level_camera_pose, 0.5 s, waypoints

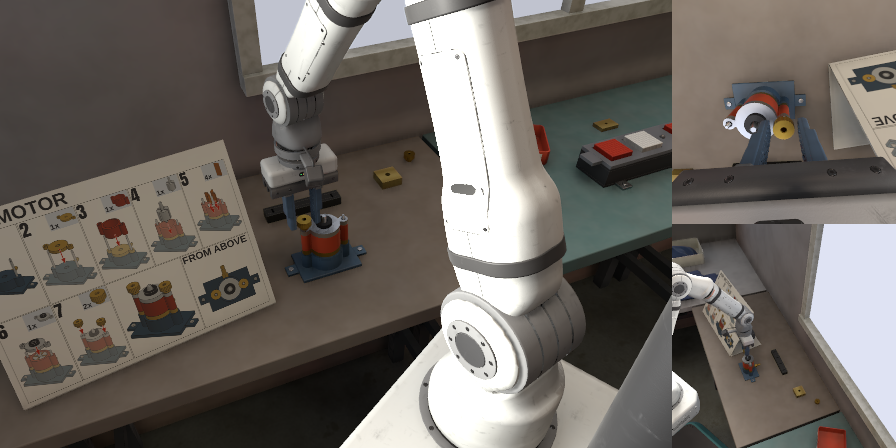R -69 582 698, 0 100 0, -92 0 -40, 32. Camera 698, -2 65 76, 100 3 0
R483646425500600500408500460032

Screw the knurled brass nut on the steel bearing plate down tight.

R483646425500600500401500515000
